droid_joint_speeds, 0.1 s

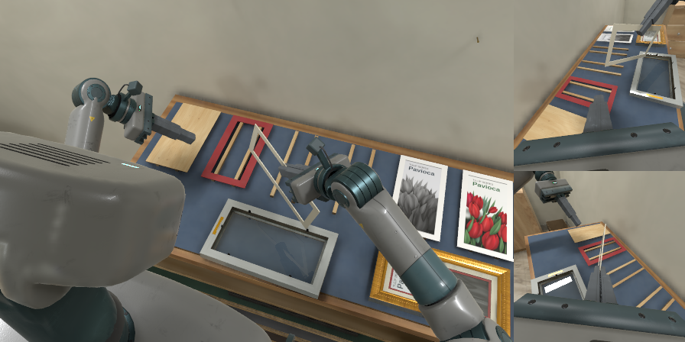R joints 36 30 -47 118 -135 64 6, 615 -10 196, 47 62 -62, 81 -58 3, 1. L joints 26 18 11 92 -119 98 -57, 668 264 153, 34 -69 -64, -89 -45 0, 0. Torso joints 773. Base. Camera -16 -173 1004, 59 22 -78, 34 -94 -1

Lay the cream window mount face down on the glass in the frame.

[0.00, 0.11, -0.22, 0.36, -0.22, 0.15, -0.28, 1.00, 0.00, 0.00, 0.00, 0.00, 0.00, 0.00, 0.00, 1.00, 0.000, 0.000, 0.000, 0.00]
